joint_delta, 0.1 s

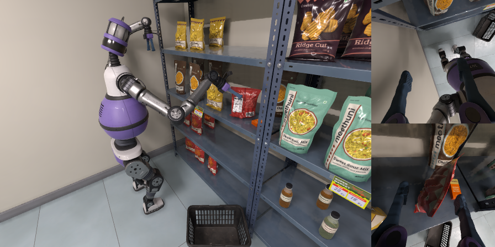R joints 40 50 -11 91 -152 77 30, 630 -550 1085, 72 -34 -60, -42 -91 0, 100. L joints 159 35 -129 86 -39 105 -142, 410 260 1346, 0 0 -100, 0 -100 0, 100. Torso joints 265. Camera -188 -1311 1482, 43 77 -48, 85 -52 -8

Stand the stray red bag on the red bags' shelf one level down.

R521488490458492478489500
